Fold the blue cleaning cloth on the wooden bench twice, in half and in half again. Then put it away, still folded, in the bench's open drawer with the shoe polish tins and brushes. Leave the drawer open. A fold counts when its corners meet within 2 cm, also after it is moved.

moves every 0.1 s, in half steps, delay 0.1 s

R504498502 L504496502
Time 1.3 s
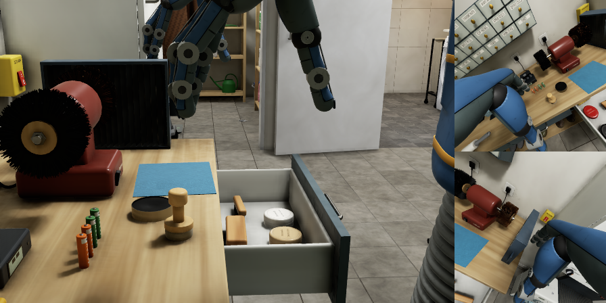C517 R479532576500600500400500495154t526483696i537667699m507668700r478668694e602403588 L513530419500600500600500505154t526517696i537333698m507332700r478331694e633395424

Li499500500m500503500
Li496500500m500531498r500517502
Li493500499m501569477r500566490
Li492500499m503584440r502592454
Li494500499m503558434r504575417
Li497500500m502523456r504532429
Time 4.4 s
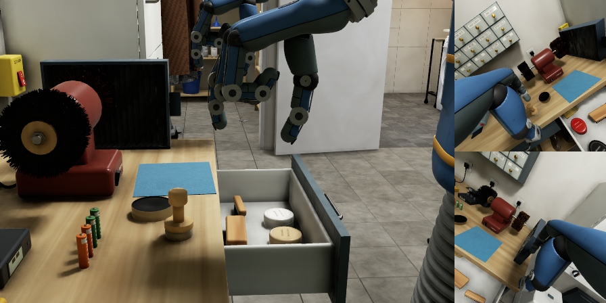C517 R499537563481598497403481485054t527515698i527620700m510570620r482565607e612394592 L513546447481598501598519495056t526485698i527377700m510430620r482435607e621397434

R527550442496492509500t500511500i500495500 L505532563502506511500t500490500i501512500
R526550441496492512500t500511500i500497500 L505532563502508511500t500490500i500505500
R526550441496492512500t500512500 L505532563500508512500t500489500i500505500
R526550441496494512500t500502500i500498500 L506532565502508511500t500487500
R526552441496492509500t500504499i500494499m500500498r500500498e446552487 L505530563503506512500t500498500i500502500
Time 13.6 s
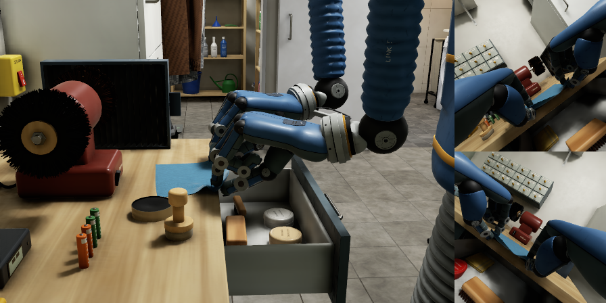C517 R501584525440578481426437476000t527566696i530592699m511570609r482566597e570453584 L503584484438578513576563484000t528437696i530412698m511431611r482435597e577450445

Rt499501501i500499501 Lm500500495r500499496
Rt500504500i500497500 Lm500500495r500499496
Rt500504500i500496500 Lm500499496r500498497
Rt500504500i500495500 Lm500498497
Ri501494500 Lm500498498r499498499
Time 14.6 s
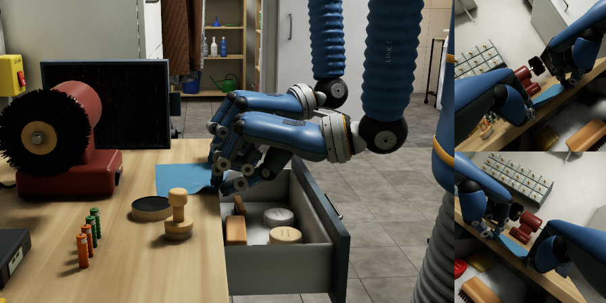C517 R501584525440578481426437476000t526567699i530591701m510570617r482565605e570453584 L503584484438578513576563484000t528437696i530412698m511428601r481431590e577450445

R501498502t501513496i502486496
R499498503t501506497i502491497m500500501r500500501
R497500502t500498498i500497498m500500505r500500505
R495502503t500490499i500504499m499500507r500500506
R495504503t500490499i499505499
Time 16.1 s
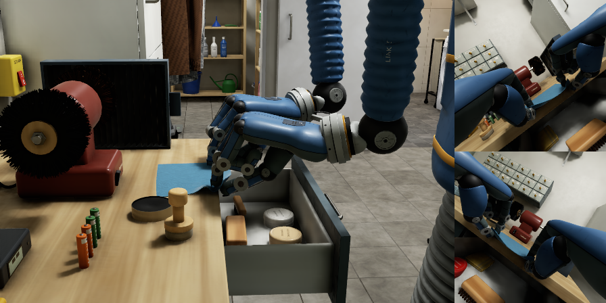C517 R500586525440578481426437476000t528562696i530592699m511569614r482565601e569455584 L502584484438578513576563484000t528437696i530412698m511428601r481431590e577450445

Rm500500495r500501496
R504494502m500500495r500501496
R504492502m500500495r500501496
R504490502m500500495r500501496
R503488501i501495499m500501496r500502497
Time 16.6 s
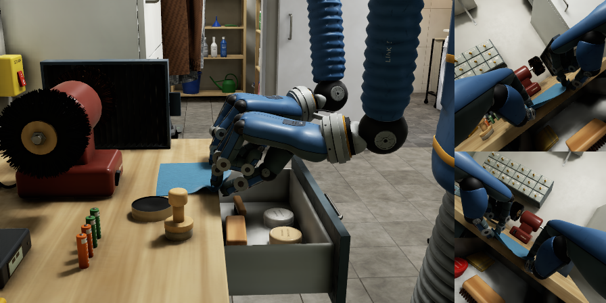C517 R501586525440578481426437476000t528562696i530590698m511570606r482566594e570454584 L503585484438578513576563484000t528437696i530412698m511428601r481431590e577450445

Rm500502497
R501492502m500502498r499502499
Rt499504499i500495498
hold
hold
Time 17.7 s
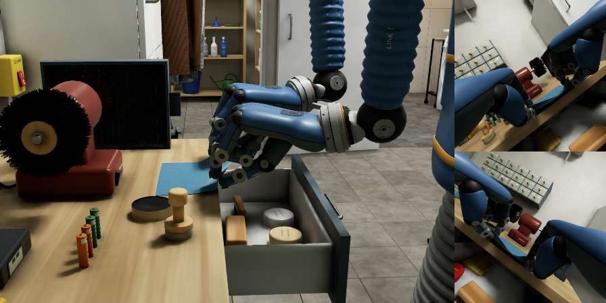C517 R499580525442579481425439476000t528562696i530589698m511572601r481569590e572447585 L501580484440579513577561484000t528437696i530412698m511428601r481431590e579444445

R447458498507500474500 L446458501493500474500
R444462498508500471500 L443462500493500471500
R461472499506498480500 L461472501494500480500
L484482501
hold
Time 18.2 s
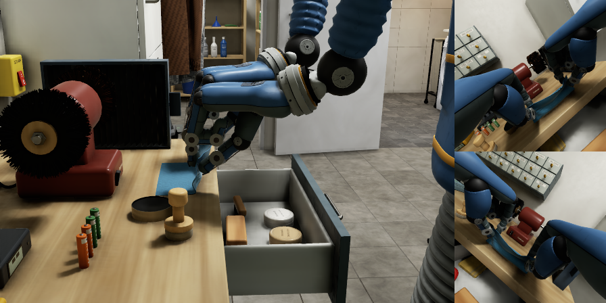C517 R489573524458590486415456473000t528562696i530589698m511572601r481569590e577433589 L491573483457590510588544481000t528437696i530412698m511428601r481431590e587428449

L506496501499498503500
hold
hold
hold
hold
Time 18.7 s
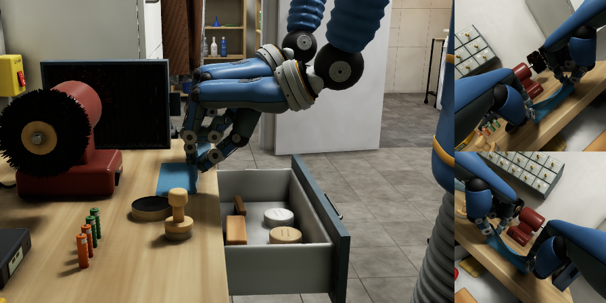C517 R489572524458590486415456472000t528562696i530589698m511572601r481569590e578433589 L491572483457590509588544481000t528437696i530412698m511428601r481431590e587427450

hold
R482502502504500488500 L482500502497500488500
R462508500508500476500 L465506501496500474500
R450510499510502470500 L453508501494500468500
R458512498510500470500 L462512500493500471500
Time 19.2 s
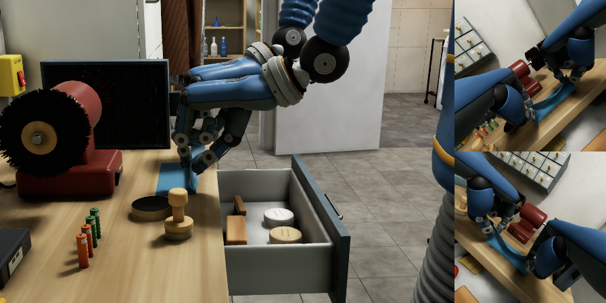C517 R485574524467594489411465471000t528562696i530589698m511572601r481569590e578432588 L487574483466594508592535480000t528437696i530412698m511428601r481431590e587427452

R470514498508500479500 L472514501493500478500
R480514498506500484500 L481516503494500483500
R486520500506502487500t500504499 L485520502496500486500
R487518499504502488500i501495499 L488520503497498488500
R493512500 L491512501
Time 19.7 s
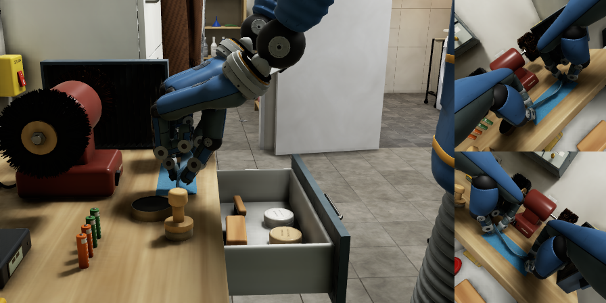C517 R479580524485599495406484470000t528562696i530589698m511572601r481569590e580434578 L481579483484599504596516479000t528437696i530412698m511428601r481431590e585429455

L497502502499500498500
Rt500505499
L504494502
Ri501494498
R501498502t500506498
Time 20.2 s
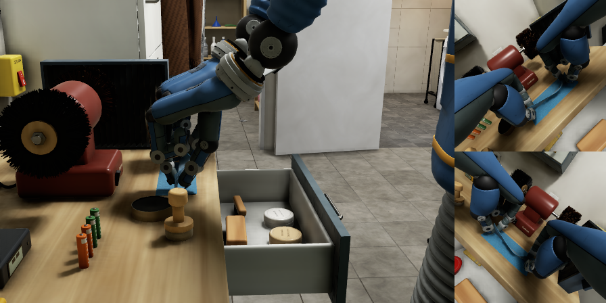C517 R478581524487599496406486470000t528562696i530589699m511572601r481569590e581436574 L481581483486599503597514479000t528437696i530412698m511428601r481431590e584431455

hold
hold
hold
R496496505501500497500 L498496501499498498500
R490498506 L492496498498498497500
R485498507501502494500 L486496497498498494500
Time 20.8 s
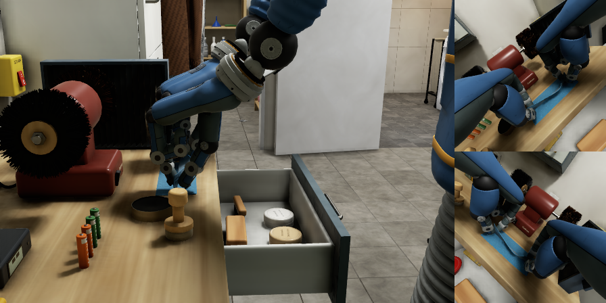C517 R478581524487599496406486470000t528562696i531588699m511572601r481569590e581436574 L480581482487599503597514479000t528437696i530412698m511428601r481431590e584431456

R487498506 L485496498500498496500
R492494503501502497500 L491496501499498498500
hold
hold
hold
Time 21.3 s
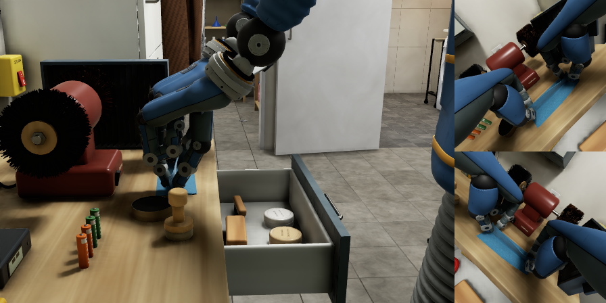C517 R475581524491600496405490471000t528562696i531588699m511572601r481569590e581438570 L478581482490599502598510481000t527437696i530412698m511428601r481431590e583432457

hold
hold
hold
hold
R499496503 L501496502
R497496502 L498496501
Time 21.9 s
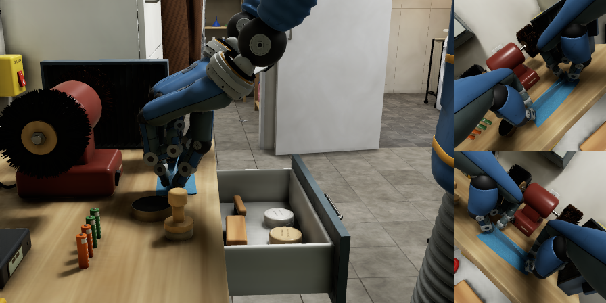C517 R475581524490599497405490471000t528562696i531588699m511572601r481569590e581438570 L478581482489599502598511481000t527437696i530412698m511428601r481431590e583432457

R495496503t499503499i500497499m500500503r501498503 L496496500t500498499i501503499m500500503r501502503
R495496503t499496501i499504501m500499506r501498508 L494496502t499505501i499496501m500501506r501504510
R495496503t498489501i498511501m500498514r501497514 L492494503t499512502i498489502m499502515r500501511
R494496502t499491501i499509501m500499509r500497511 L492494503500500500500t499510502i498491502m500501509r500503511
R492496503t500491501i499508501r500498507 L494494502t500509501i499492501m500500504r500501507
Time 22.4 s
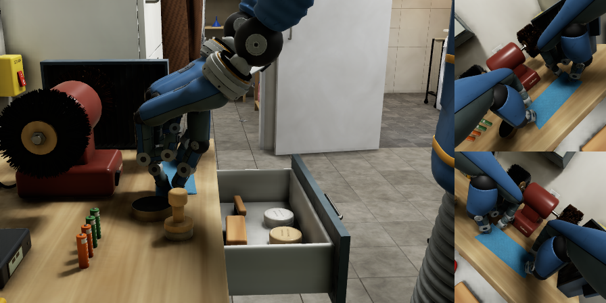C517 R473581524491599497405490471002t526555697i529596700m511570612r482565602e581439570 L476581482489599502598511481002t527445698i529404700m511430613r481434601e583433457

R492496503m499500504 L494496502m500500504r500501504
R485496502m499500504 L487496501m500500504
R479496501t500499500m500500504 L477494501m500500504
R477490501m500500503 L474486500m500500503
R479482501 L477478501
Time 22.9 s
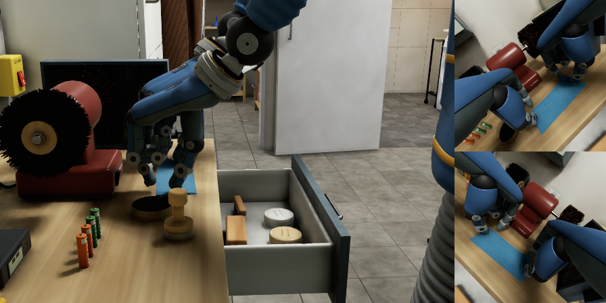C517 R469581524491600497405490471010t527549698i529601700m511570618r482564606e581441569 L472581481490599502598510481011t527451698i529399700m511430618r481435606e582435456

R489466502499500503500 L486464504503498501500
R504456507499498506500t499496500i499503499 L496456509504496500500
R531454516498494511500t499488500i498512499 L507460519509492499500
R556460521494488516500t500482500i498517500 L515472528514488496500
R577466527490482518500e472462646 L521488537519484493500
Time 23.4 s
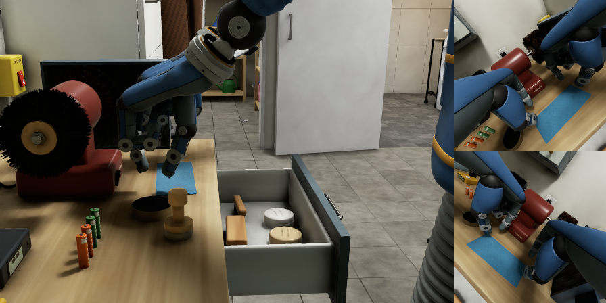C517 R470573524486599496406486469022t526541698i528609700m511570620r482564606e582437571 L470574483491599506598510484011t527451698i529399700m511430620r481435606e583432455

R589468529488476522500e476472648 L520492539522482493500
R598474528487472520500t500498500e479488646 L522494543523480492500
R602480526485470521500e475510655 L524494542525478491500
R590492530484470520500 L526494545527478490500
R571510538481468519500 L526498545527480490500
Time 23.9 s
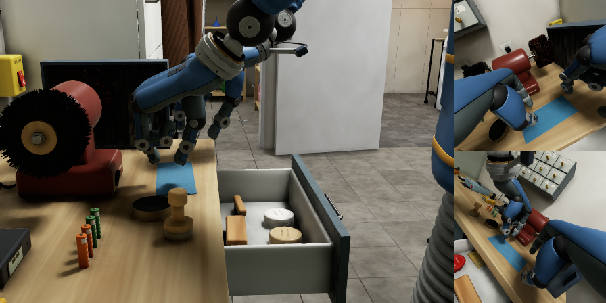C517 R489566530467593484419464454038t526530698i527618700m511570620r482564606e579427603 L475572493495597523600505502011t527451698i529399700m511430620r481435606e584430455

R553526542480468517500 L521498537522484493500
R543536546477468517500 L512498523
R539538546477468517500
R539540546477468519500 L502494503502500499500
R534546542477468519500
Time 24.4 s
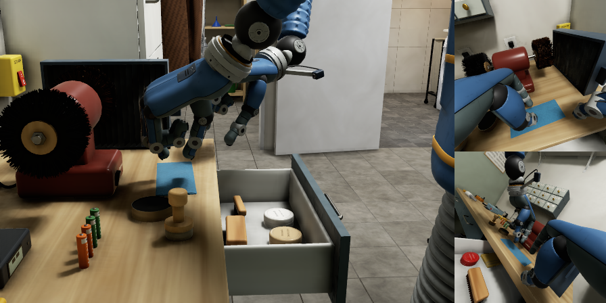C517 R500571538459583462440444443038t526531698i527618700m511570620r482564606e573445641 L478572500495594534599501511011t527451698i529399700m511430620r481435606e585430454

R526558533476470518500
R515570524475472516500
R510580515475474516500
R507568507478480514500
R507542503487488506500
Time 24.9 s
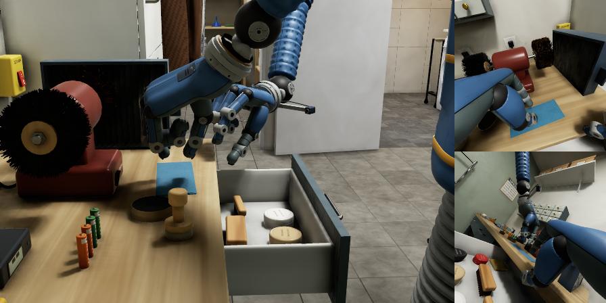C517 R504585543458567439463426444038t526531698i527618700m511570620r482564606e572475660 L478572500496594534599500511011t527451698i529399700m511430620r481435606e585430453

hold
hold
hold
R503498501
hold
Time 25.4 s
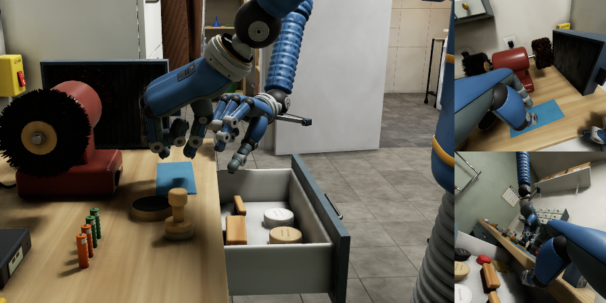C517 R504588543460564435466423446038t526531698i527618700m511570620r482564606e572483659 L478572500496594534599500511011t527451698i529399700m511430620r481435606e585430453

hold
L502498496
hold
hold
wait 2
L502516499
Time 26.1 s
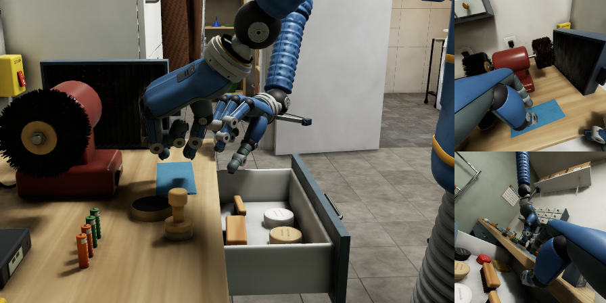C517 R504588543460564435466424445038t526531698i527618700m511570620r482564606e572483660 L478572499496594534599500511011t527451698i529399700m511430620r481435606e585430453

L502534499
L503544501500498500500
L500538500
L503526501
L503518498
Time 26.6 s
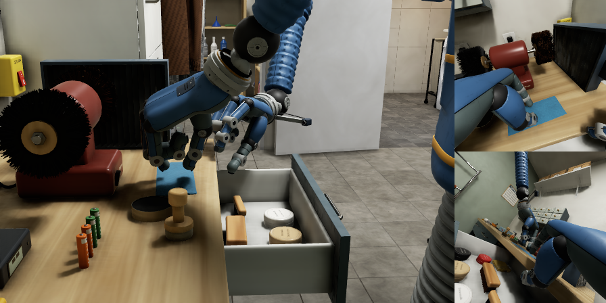C517 R504588543460565435465424445038t526531698i527618700m511570620r482564606e572483660 L478579500496594534599500512011t527451698i529399700m511430620r481435606e582435453

R503496498 L503514498
L504514500
L506508506500508500500
L509506514500516500500
L513506520500524500500i500500499
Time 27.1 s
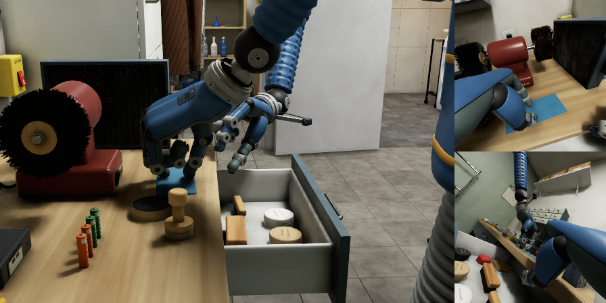C517 R504588543460564435466424445038t526531698i527618700m511570620r482564606e572483659 L478583500496594534599500511010t526451698i529399700m511430620r481435606e581438452

L515506528500528500500
L518506529500532500500
L520506532502534499500t500503500
L521506534503536501500t500504501
L521504534503536501500t500505501i499499501
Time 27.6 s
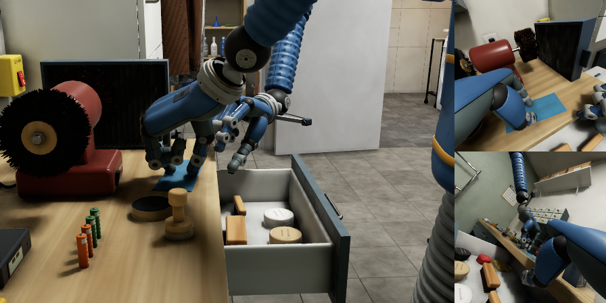C517 R504588543460565435466424445038t526531698i527618700m511570620r482564606e572483659 L480583505504594533599500489008t526448697i529400699m511430620r481435606e580444441

L521504534503536501500t501501500i500499500m500500499
L521506534503536501500t501496499i501504499m500500496r500500497
L522506531504534500500t501493499i501506499m500501495r500500495
L519504530504532500500t501493499i501506499m500501495r500500495
L516504525504528500500m500500495r500500495
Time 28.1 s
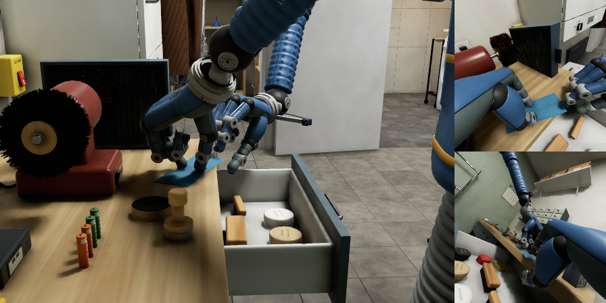C517 R504588543460565435466424445038t526531698i527618700m511570620r482564606e572483659 L484583512513595530592499461004t526446697i529403699m511430616r481435603e580456430

L515502524503522501500t500499500i500501500m500500495r500499495
L511502514503514501500t500501501i499498501m500500495r500499496
L510502508t500503501i499497501m500500495r500499496
Lm500499497r500499498
Lm500500501r500500501
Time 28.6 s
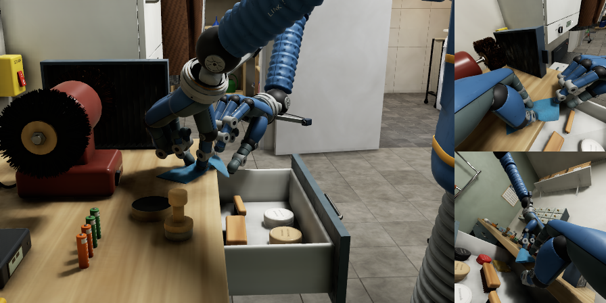C517 R504588543460565435466424445038t526531698i527618700m511570620r482564606e571483659 L486583516518594528585500447000t527443696i529406699m511430608r481434596e579464427

Lt500503501i500497501m500500503r500501504
Lm500501505r500501505
Lm500500505r500501504
Lt500503501r500500503
Lm499500503r500500502
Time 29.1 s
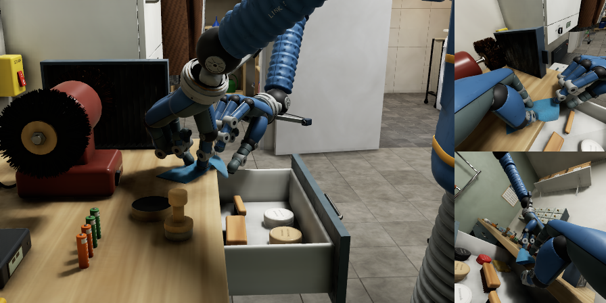C517 R504588543460565435466424445038t526531698i527618700m511570620r482564606e572483659 L486583516518594529585500447000t526443697i530404699m511430613r481435600e579465426

R501498494498502501500 Lr500500502
R497500473498510501500 Lm500500502r500500502
R492502450501518502500
R486500445501516502500e485528465 Lt500503501m500500502
R484498456t500503500i500498500e487520468 Lr500500501
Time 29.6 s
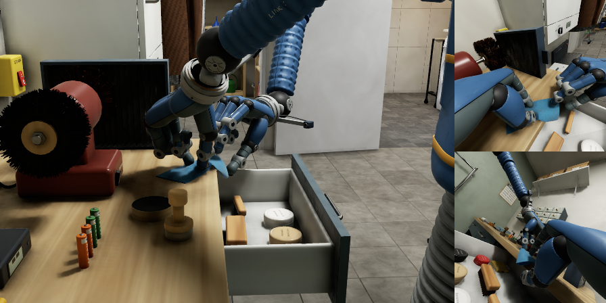C517 R503589539456564437463423448038t526531698i527618700m511570620r482564606e571485658 L486583516518594529585500447001t526444697i530404699m511430616r481435603e579465426

R483494470e489516471
R486494478500500500500t500504500i500496500e489510476
R489492483t500504499i500495499m500500499
R495496489t500504500i500496500m500500501
R498492494t500503500i500497500m500501500 L508504502i499499500
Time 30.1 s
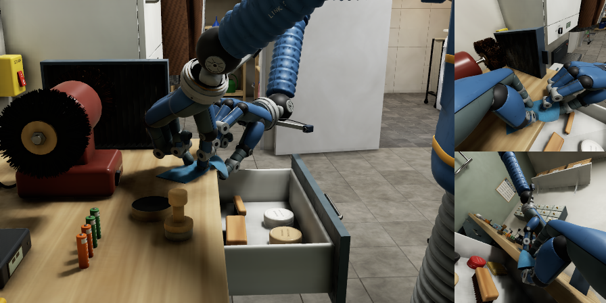C517 R499589532454564439461424449031t526535698i527615700m511570619r482564606e569487653 L486583516518594529585500447002t527444697i530403700m511430617r481435604e579465426

R502492499i500498500
R504494502t500501500i500497499
R505494504t500505499i500494499m500500497r500501497
R505494504t500504500i500496500m500500501r500500501
R505494504r500500501
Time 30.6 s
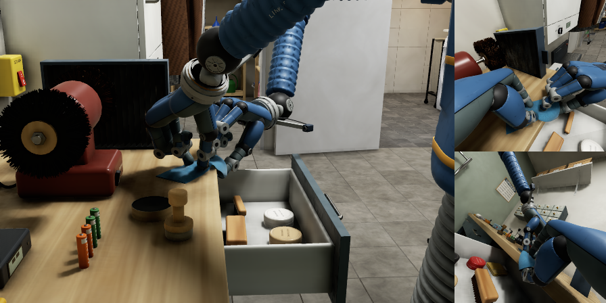C517 R499588531454564439461423449025t526539698i528610699m511570618r482564605e569487653 L486583516518594529585500447002t526444697i529403700m511430617r481435604e579465426

Rt500502501i500497501
R504494502t500503500i500496500
R506494501t500504500i501496500
R507492503t500502499i500497499
Rt500505499i501494499m500500497r500501497
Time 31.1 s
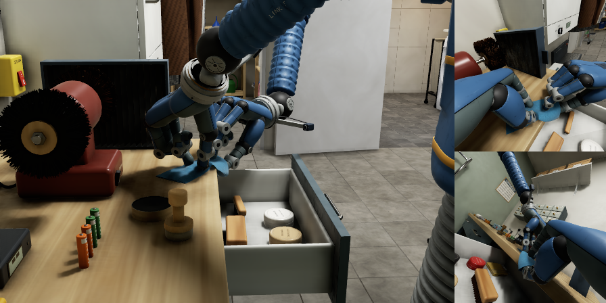C517 R499587532454564439461423449018t527544698i528605700m511570620r482564606e569486653 L486583516518594529585500447002t526444697i529403699m511430617r481435604e579465426

R504494502t500503500i500496500m499500500r500500501
R504494502m500500501r500500501
R505494504t500502501i500498501
R505492504t499503500i500496500
Rt500504500i501495500
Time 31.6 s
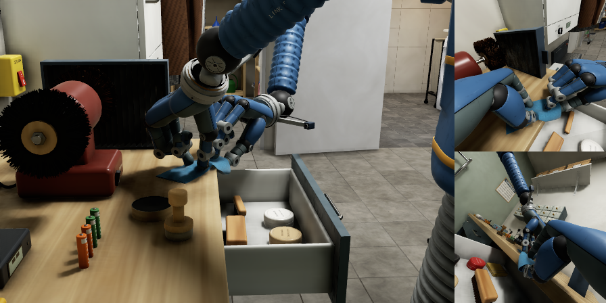C517 R500586533454564439461423449011t527548698i529600700m511570620r482565606e569485654 L486583516518594529585500447002t526444697i529403699m511430617r481435604e579465426

R504494502t500504500i501496500
R504494502t500504500i500495500
R505494504t500504500
R505494504t499504500i500496500
R505494504t500504500
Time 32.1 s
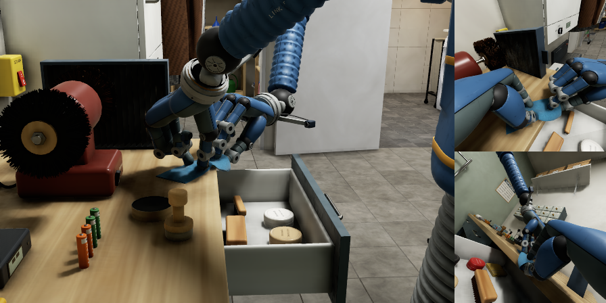C517 R500586534454564439461423449002t527554698i529593700m511570620r482565606e570485655 L486583516518594529585500447002t526444697i529403699m511430617r481435604e579465426

Rt500504500i501495500
R504492502t500504500i501495500
R506494501t500504500i501494500
Rt500504500i501495500
Rt500505500i501494499
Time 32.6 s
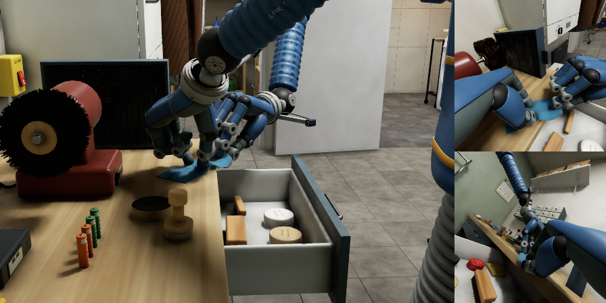C517 R501585534454564439461423449000t527560698i530587701m511570620r482565606e570484656 L486583516518594529585500447002t526444697i529403699m511430617r481435604e579465426

R503496501t500506500
Rt500503499
Rt500508497i501490497m500500498r500500498
Rt501512496i502486496m500499495r500500495
Rt501514496i502484495m500499495
